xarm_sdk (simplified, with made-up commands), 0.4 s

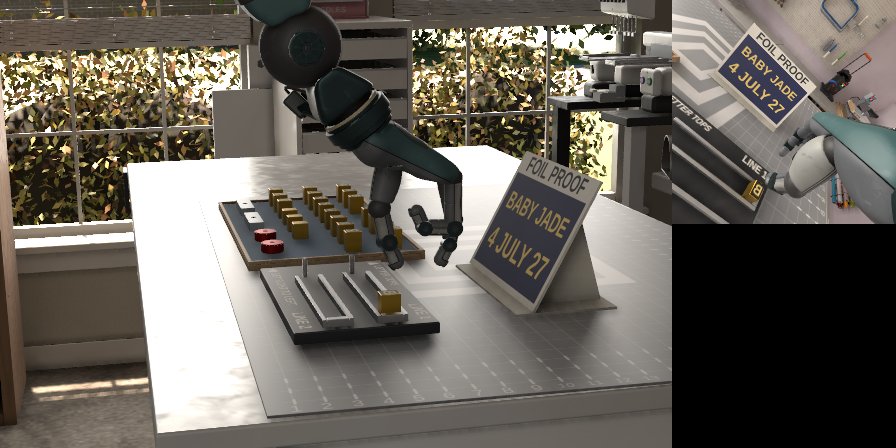R 74 -636 80, 0 0 -100, 0 -100 0, 17, tips 15 24 124, 16 70 125, 6 43 74. Base. Camera -956 -363 348, 96 -18 -22, -19 -98 -2
arm.set_servo_cartesian([74.4, -636.5, 79.7, 179.8, -0.1, -0.1])
arm.set_gripper_position(149)
arm.move_thumb(15.4, 24.4, 124.0)
arm.move_index(15.6, 69.6, 125.3)
arm.move_middle(5.8, 43.1, 73.9)
base.move(0.0, 0.0, 0.0)

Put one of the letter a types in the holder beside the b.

arm.set_servo_cartesian([74.9, -636.3, 79.7, 179.8, 0.0, -0.1])
arm.set_gripper_position(147)
arm.move_thumb(15.4, 24.6, 124.0)
arm.move_index(15.5, 70.1, 125.2)
arm.move_middle(5.7, 43.0, 73.4)
base.move(35.1, 0.0, 0.0)
